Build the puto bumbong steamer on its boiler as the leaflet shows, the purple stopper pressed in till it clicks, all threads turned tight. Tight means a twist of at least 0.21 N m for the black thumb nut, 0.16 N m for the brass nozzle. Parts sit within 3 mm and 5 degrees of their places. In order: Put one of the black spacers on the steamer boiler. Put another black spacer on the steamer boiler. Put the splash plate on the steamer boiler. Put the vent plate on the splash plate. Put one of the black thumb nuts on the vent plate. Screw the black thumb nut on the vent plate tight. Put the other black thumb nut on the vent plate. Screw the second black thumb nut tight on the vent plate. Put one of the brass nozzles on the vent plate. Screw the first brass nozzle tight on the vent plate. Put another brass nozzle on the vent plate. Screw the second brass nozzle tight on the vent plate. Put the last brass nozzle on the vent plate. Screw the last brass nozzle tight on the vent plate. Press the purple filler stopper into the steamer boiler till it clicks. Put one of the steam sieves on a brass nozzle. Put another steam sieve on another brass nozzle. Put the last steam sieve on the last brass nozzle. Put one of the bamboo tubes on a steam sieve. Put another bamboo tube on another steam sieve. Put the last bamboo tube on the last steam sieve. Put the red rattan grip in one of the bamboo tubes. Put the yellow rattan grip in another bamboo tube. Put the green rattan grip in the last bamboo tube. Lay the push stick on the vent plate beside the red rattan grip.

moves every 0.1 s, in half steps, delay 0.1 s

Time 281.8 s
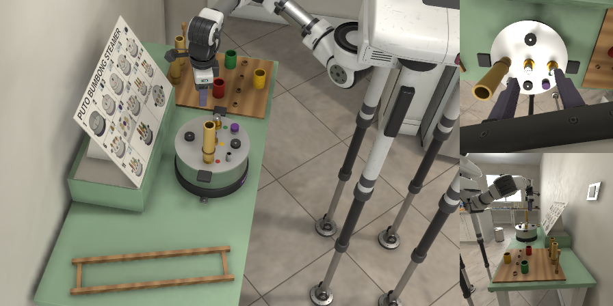C551 R494800548500600499485501599051e539761627

R473528599500494500500e552502551
R473528599500494500500e552496544
R473526599
R471528598500496500500
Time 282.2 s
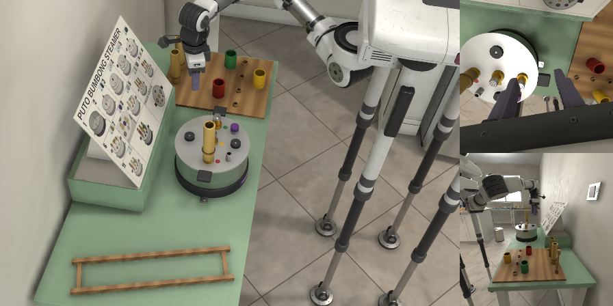C551 R488806569500600499481501598051e550763637

R471526598
R472526597500496500500
R473526599501494502500
R471528599
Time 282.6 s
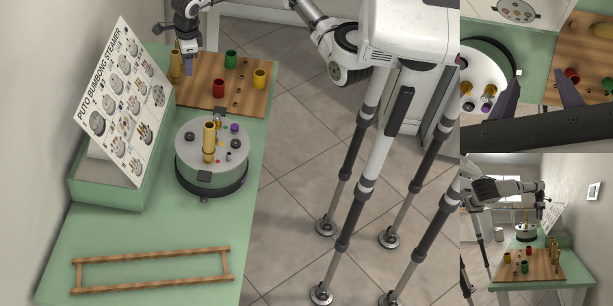C551 R482811590500600499478501597051e557768643

R471528598502496499500
R472526597502496499500
R472528597500496500500
R472528597501496502500
